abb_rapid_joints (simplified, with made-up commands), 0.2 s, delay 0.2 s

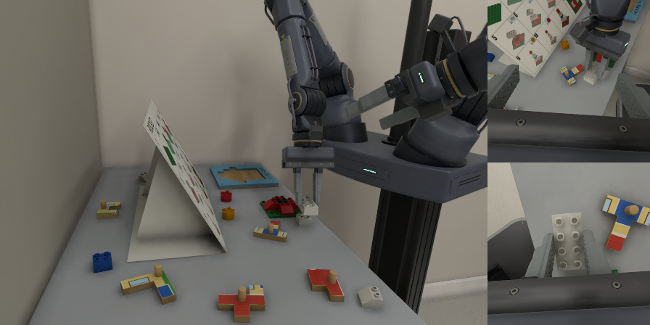R joints -23 53 9 114 -64 15 27, 393 58 77, 15 28 -95, 88 -48 0, 31. L joints 22 14 -4 112 44 66 37, 409 204 291, 21 -82 -53, -97 -9 -24, 110. Torso joints 573. Base. Camera 920 561 367, -54 -79 -28, -83 56 4
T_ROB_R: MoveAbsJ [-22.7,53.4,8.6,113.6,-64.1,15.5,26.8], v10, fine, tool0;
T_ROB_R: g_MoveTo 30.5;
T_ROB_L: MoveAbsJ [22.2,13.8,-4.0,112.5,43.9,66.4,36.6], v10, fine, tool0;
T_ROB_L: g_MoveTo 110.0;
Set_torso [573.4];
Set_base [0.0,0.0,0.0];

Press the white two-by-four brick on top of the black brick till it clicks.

T_ROB_R: MoveAbsJ [-8.5,43.8,11.3,124.5,-65.5,13.9,12.4], v300, fine, tool0;
T_ROB_R: g_MoveTo 0.2;
